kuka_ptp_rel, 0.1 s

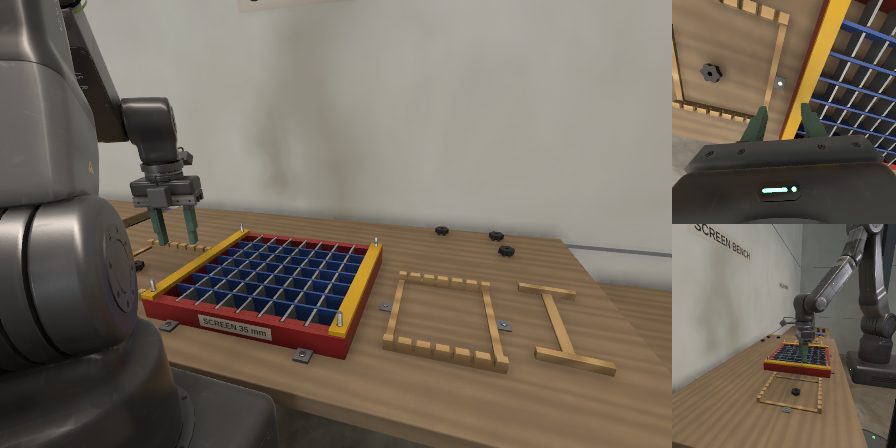R joints -41 31 106 0 43 20, 395 208 96, 0 0 -100, 36 -93 0, 48. Torso joints 495. Base. Camera -61 -279 345, 88 30 -36, 31 -95 -2

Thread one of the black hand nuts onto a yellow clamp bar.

PTP_REL {A1 -1.61, A2 0.74, A3 -1.50, A4 -0.10, A5 0.76, A6 -8.63}
